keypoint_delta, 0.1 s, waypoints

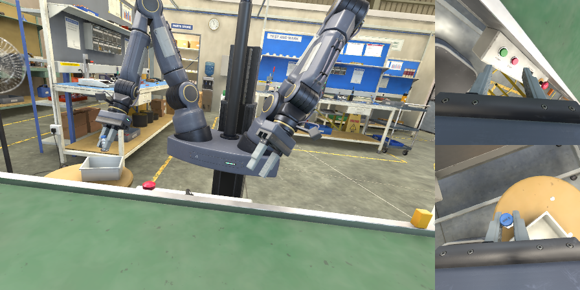R -372 276 721, -17 83 -52, -95 0 32, 17. L 133 231 534, -44 85 -29, -71 -53 -46, 50. Camera 1089, 3 31 95, 99 -10 0

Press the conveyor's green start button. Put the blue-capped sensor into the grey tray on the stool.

R473532552465501510499501505 L500500500501500498500500500
